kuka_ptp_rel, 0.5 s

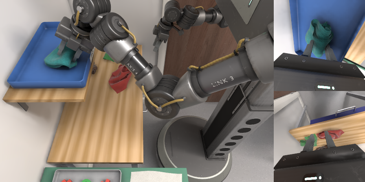R joints -19 17 -19 132 31 -93 -5, 325 -270 936, 31 0 -95, 0 100 0, 36. L joints 39 -5 -28 97 -6 -101 121, 646 52 1157, 59 -4 -81, -81 6 -59, 38. Torso joints 931. Base. Camera 392 516 1557, 3 -61 -79, -100 -2 -2

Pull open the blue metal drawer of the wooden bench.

L: PTP_REL {A1 -0.42, A2 0.45, A3 -0.13, A4 4.44, A5 -2.76, A6 -1.80, A7 2.69}
L: GRIP(41.3)
